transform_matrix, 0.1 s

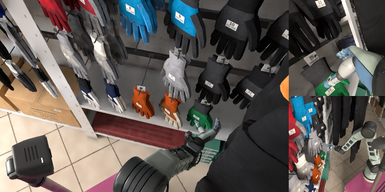R 773 190 282, 53 77 -36, 85 -52 13, 81, tips 13 -8 104, 18 86 105, 3 87 105, -10 87 102, -24 87 87. Camera 316 -74 1346, 23 43 -87, 86 -50 -2
matrix: 0.081 0.847 0.526 0.773 0.371 -0.515 0.773 0.190 0.925 0.133 -0.356 0.282; gripper: 0.081; thumb: 0.013 -0.008 0.104; index: 0.018 0.086 0.105; middle: 0.003 0.087 0.105; ring: -0.010 0.087 0.102; little: -0.024 0.087 0.087

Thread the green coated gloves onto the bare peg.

matrix: 0.047 0.891 0.452 0.800 0.378 -0.435 0.817 0.207 0.925 0.132 -0.357 0.281; gripper: 0.070; thumb: 0.013 -0.001 0.105; index: 0.018 0.079 0.105; middle: 0.003 0.082 0.105; ring: -0.010 0.082 0.102; little: -0.024 0.083 0.089
